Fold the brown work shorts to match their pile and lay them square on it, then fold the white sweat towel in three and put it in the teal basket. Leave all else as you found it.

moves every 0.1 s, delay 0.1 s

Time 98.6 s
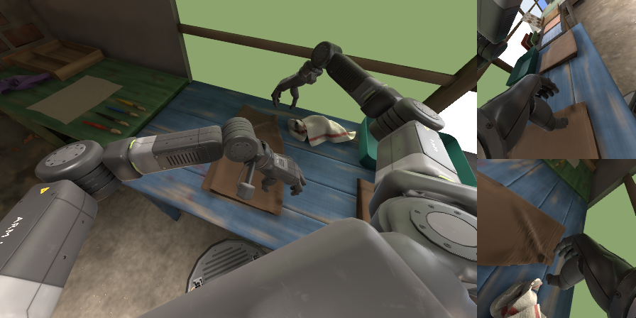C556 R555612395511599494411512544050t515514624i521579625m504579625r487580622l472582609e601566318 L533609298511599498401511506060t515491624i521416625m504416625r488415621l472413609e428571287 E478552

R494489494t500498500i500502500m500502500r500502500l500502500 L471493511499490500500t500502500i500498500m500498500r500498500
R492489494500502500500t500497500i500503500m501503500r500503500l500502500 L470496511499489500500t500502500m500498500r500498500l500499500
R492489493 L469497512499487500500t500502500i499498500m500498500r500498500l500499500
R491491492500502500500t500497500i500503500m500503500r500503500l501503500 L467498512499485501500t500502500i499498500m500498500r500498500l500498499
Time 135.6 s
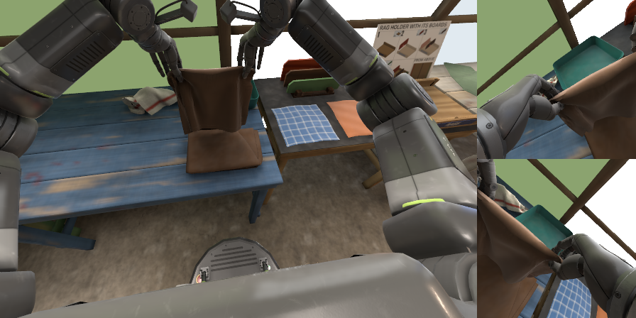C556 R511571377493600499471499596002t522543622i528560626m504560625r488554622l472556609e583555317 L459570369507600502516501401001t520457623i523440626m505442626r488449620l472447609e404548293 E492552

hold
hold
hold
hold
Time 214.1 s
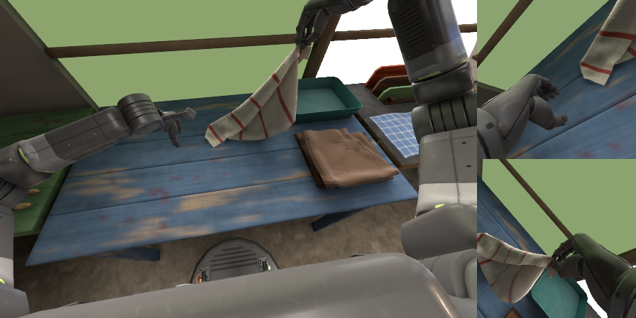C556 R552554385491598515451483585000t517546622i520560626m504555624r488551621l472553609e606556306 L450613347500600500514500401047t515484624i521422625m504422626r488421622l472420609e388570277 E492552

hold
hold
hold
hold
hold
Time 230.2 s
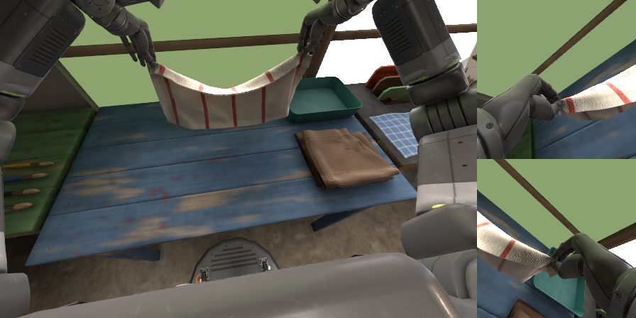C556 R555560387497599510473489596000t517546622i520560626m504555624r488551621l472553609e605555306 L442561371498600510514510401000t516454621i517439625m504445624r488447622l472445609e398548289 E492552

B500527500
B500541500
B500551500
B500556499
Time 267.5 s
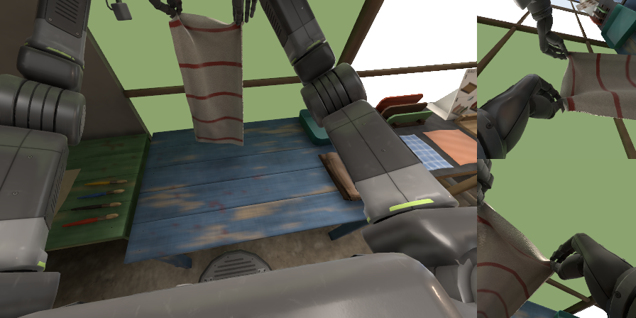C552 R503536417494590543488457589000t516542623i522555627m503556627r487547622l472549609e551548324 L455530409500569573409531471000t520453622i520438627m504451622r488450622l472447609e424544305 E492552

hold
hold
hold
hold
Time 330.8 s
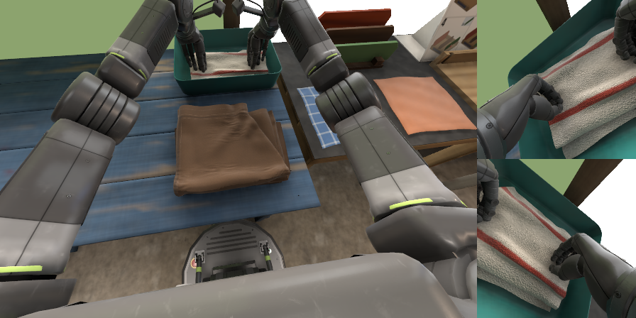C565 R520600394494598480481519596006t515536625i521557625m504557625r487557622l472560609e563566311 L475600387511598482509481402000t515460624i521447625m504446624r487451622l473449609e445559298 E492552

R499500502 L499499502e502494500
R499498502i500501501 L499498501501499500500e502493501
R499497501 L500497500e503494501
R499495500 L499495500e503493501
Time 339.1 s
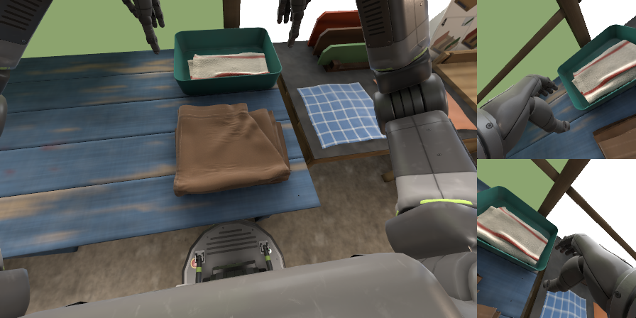C565 R536557363500600506488494599077t515501624i521593625m504593625r487594622l473593608e591561306 L458556354499600506512506401078t515500624i521407625m504407625r487406622l473405607e404547285 E492552

R518491481t500494500i500505500m500505500r500505500l499506497e527488488 L481491477t500505500i500495500m500495500r500495500l500496499
R518493482t500497500i500503500e526488487 L481492477500500500500i500496500m500496500r500496500l500499500
R517493482t500495500i500504500m500505500r500505500l500503499e525487486 L482493478t500504500i500496500m500496500r500496500l500497499
R517494483500500500500i500503500l500503499e523490486 L483495479t500504500i499497500m500496500r500496500l500497498
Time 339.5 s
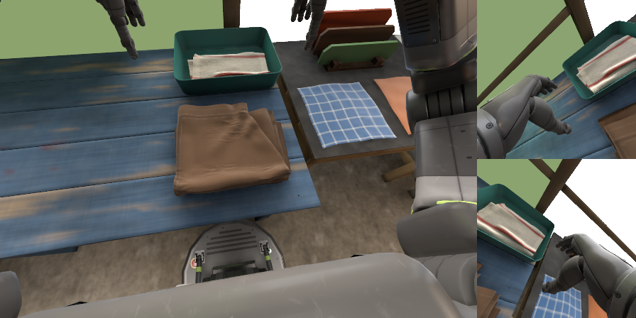C565 R543553356500600507488493599089t515495624i521599625m504598625r487599622l472599605e602556301 L450553345499600507512507401090t515506624i522401625m504401625r487400622l472401605e396547279 E492552

R516495484t500497500i500503500m500504500r500504500l500503499e521493486 L484496481500500500500i499497500l499496498
R514496486t500497500i500503500m500504500r500504500l500503498e518495487 L486497482t500503499i500498499m500496500r500496500l499496498
R514497486500500500500 L487497483501500500500
R513498487501500500500t500497499i500502499m501503500r500503499l500503498 L487497484t500503499i500496499m500497500r500497499l500497498
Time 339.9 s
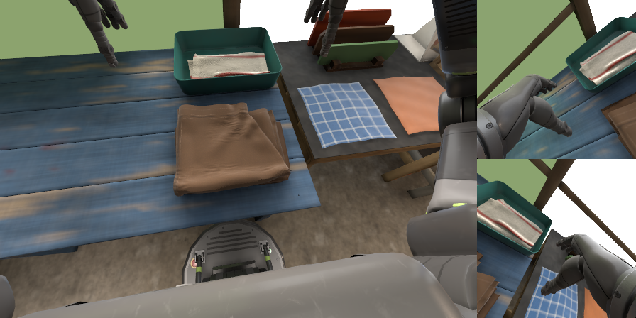C565 R550552350500600508488492599096t515491624i521604625m503603625r487604622l472601604e610552296 L443552337499600508512508401096t515510624i521398625m504397625r487396622l472398604e390547273 E492552

R512499487 L487498485
R509499491m500501500r500501500 L491499488
R505498495
L499499498
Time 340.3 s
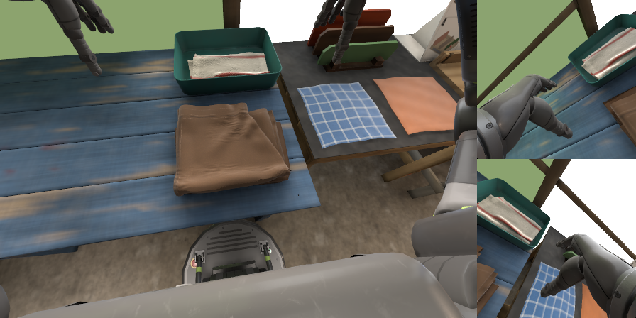C565 R554551346500600509488491599096t515488623i521602626m504606625r487607621l473601604e615552292 L439551332499600509512509401096t515512623i521396625m504394625r487393621l473398603e385548268 E492552

hold
hold
hold
hold
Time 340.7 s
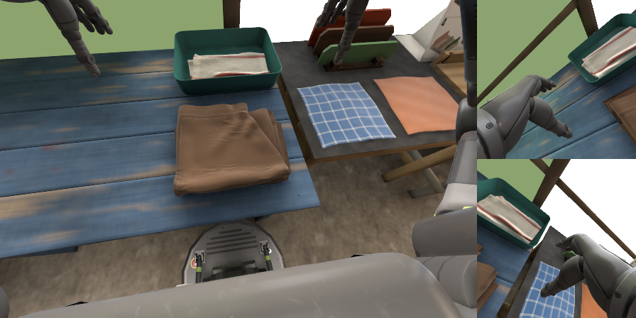C565 R555551345500600508488492599096t515488623i521602626m504606625r487607622l473601604e616552291 L438551331499600508512508401096t515512623i521396625m504394625r487393621l473398603e385548268 E492552

hold
hold
hold
hold
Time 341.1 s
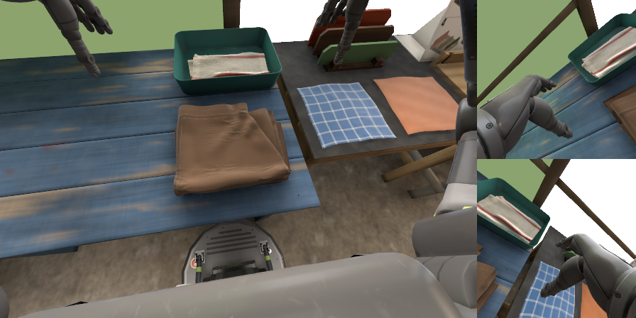C565 R555551345500600508488492599096t515488623i521602626m504606625r487607622l473601604e616552291 L438551331499600508512508401096t515512623i521396625m504394625r487393621l473398603e385548268 E492552

hold
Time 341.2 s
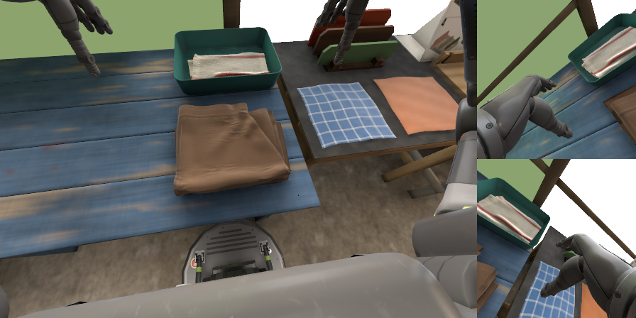C565 R555551345500600508488492599096t515488623i521602626m504606625r487607622l473601604e616552291 L438551331499600508512508401096t515512623i521396625m504394625r487393621l473398603e385548268 E492552

hold
hold
hold
hold
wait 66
done
